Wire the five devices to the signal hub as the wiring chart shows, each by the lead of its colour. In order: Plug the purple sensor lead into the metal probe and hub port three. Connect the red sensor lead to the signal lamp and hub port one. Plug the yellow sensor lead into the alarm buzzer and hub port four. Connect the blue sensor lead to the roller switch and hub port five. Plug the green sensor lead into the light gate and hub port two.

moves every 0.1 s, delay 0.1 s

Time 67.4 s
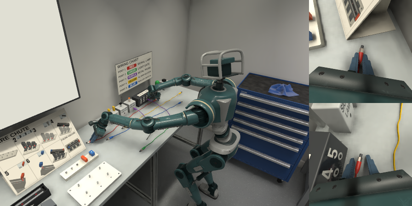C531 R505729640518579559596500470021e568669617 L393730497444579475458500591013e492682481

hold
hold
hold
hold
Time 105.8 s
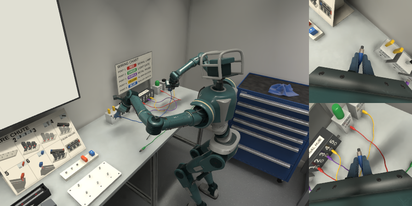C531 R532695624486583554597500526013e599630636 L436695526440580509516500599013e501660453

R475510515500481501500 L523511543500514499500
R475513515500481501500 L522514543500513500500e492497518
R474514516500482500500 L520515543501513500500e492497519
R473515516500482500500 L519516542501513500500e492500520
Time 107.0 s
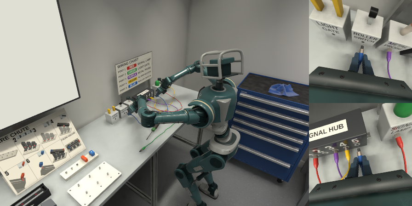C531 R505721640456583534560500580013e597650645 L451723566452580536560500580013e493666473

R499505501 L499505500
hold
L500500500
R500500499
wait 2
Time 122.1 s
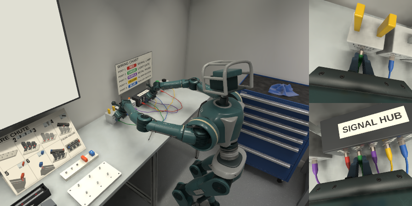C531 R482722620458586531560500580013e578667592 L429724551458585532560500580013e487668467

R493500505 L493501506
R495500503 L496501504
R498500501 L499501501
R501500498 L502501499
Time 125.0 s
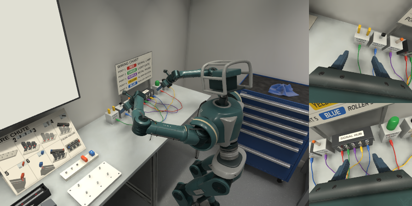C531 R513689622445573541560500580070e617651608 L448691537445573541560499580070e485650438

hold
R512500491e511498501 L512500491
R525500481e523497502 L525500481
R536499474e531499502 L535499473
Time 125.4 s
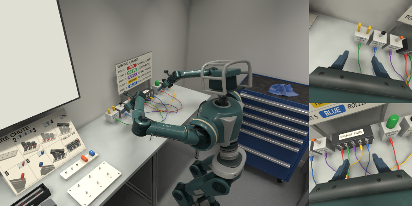C531 R518689618445573541560500580070e622650609 L454691532446573541560499580070e486649434

R540500471e533501501 L539500471
R536501473e529501500 L536501473499500500500
R528500479 L528500478
R516500489 L515501488
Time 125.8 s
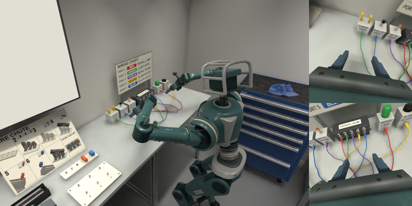C531 R534689606445573541560500580070e634651609 L470691520445573541560500580070e488649423

R505501496
R500501500
L500500500
hold
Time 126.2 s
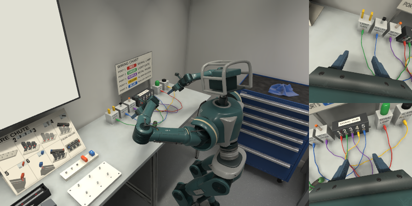C531 R535689605445573541560500580070e635651609 L470691520446573541560500580070e488649423

hold
L503503500500504500460
L506506499500509499460
L510509497499513498460
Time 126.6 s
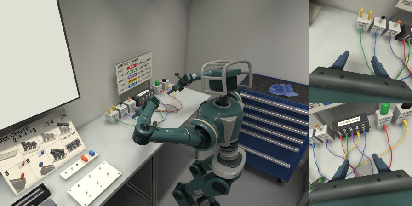C531 R535690605445573541560500580070e635651609 L472693520449574544565499576059e488651421

L513511496499516497464
L514512495499518497500
L514513495499519497500
L514513495499519497500e506506484
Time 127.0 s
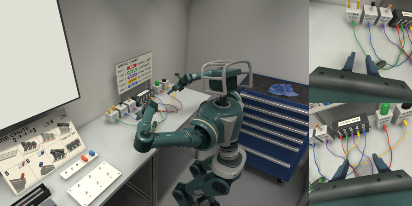C531 R535689605445573541560500580070e635651609 L478698518465577554583497556023e490655412

L515513495498518497500e505504485
L515513495498518497500
L515515495499518497500
L514515494499518497500
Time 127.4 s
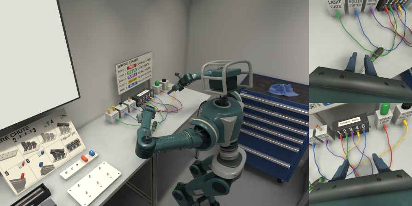C531 R535689605445573541560500580070e635651609 L485705515487579560596494529023e492658407

L515514494499519497500
L515515494499519497500
L514516494498518497500
L514515493498518497500
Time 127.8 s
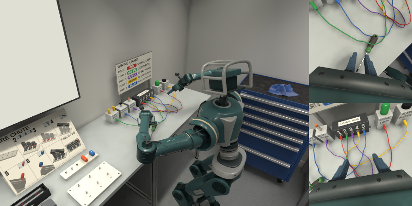C531 R535690605445573541560500580070e635651609 L491711513505581559599490505023e493662405

L514515493499518497500
L512512494499515498500
L509509496499511498500
hold
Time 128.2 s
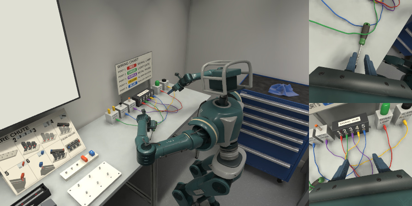C531 R535689605445573541560500580070e635651609 L496716510522581555597486482023e492665405

L501502500500501500500
L500500500
hold
L500501501
L501506505
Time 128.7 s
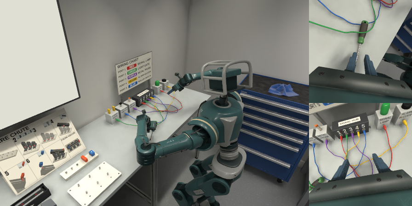C531 R535689605445573541560500580070e635651609 L496717511522581555597486482023e492665405

L502512509
L503518512
L504520514
L502518511e494501513
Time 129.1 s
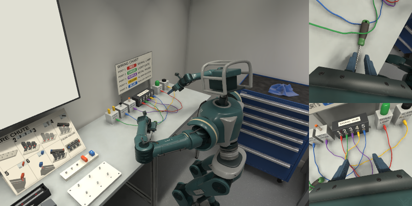C531 R535689605446573541560500580070e635651609 L498724515522581554597486481023e489666411

L501514506
L501511503
L500508501
L500504500
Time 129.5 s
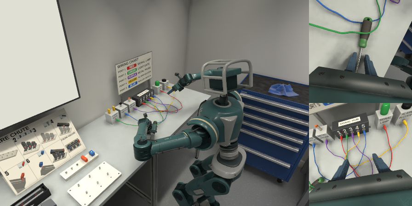C531 R535690605445573541560500580070e635650609 L498729517522581554597486481023e488667413

L500501500
hold
L500500500500500500477
hold
L500500500
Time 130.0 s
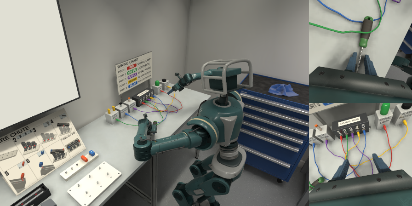C531 R535690605445573541560500580070e635650609 L498729517522581555597486481014e488667413

hold
hold
hold
hold
L499500501501503503500
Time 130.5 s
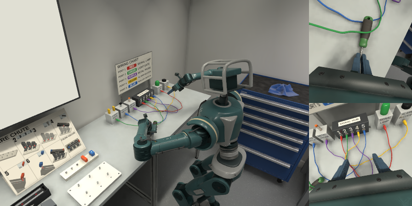C531 R535689605445573541560500580070e635650609 L498729517522581554597486481005e488667413

L499500501502507506500
L499500501503510509500
L498500501504512511500
L498500502504513511500
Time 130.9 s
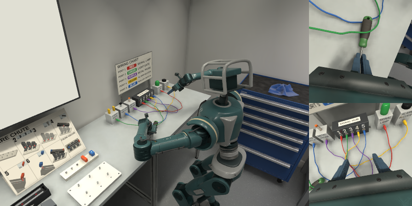C531 R535689605445573541560500580070e635650609 L498729517520581555595497470005e488667413

L498500502504512511500
L499499501504510509500
L499499501503508507516
L499500501501505504500
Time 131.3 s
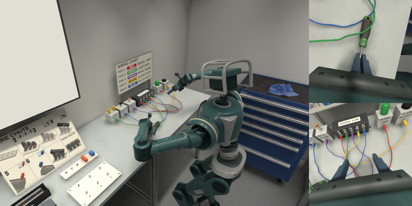C531 R535690605445573541560500580070e635650609 L497729518517581557587514453008e488668413

hold
L500500500500500500500
L500498500
L500492500
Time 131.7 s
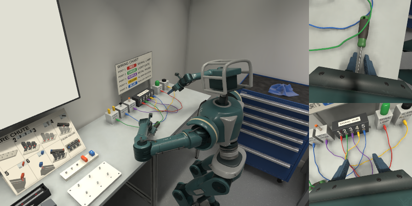C531 R535690605445573541560500580070e635650609 L497729518517581556586515452021e488668413

L501484500500500500529
L502472500499500498500
L503460501498500496500e501483500
L504453503497500493500
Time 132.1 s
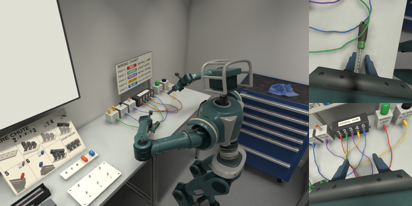C531 R535690605445573541560500580070e635650609 L497719518519581556587513452034e489663413

L505451504496501492500
L505458504496501493500
L504470503497500495500
L502485502
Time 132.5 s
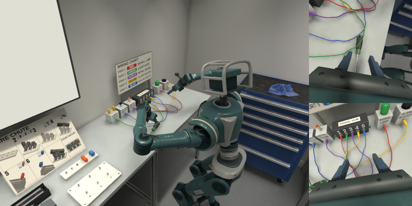C531 R535689605445573541560500580070e635651609 L499699520527582551587501451050e488657417

L500496500500500499500
hold
hold
hold
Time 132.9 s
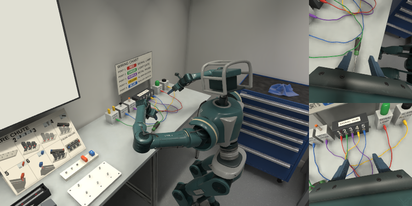C531 R535690605445573541560500580070e635651609 L499698520528582551587500451050e488657417

hold
L500501501
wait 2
L499500500
hold
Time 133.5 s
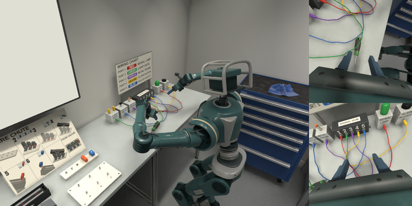C531 R535690605445573541560500580070e635651609 L499698520528582551587500451050e488657417

hold
hold
hold
hold
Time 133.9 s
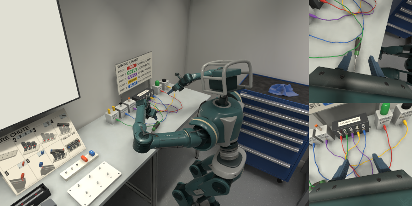C531 R535690605445573541560500580070e635651609 L499698520528582551587500451050e488657417

hold
hold
hold
hold
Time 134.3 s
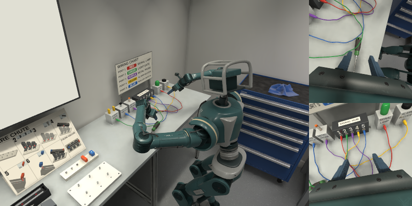C531 R535690605445573541560500580070e635651609 L499698520528582551587500451050e488657417

done
